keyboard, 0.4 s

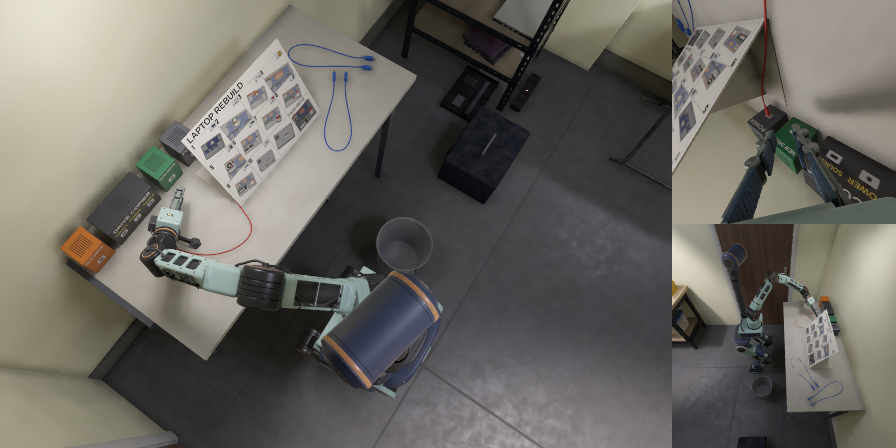R -470 1397 579, -5 54 84, -32 79 -53, 29. Base. Camera 1501, 0 94 33, 100 0 0

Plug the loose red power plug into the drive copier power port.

> a16 f7 s47 k13 q1 j9
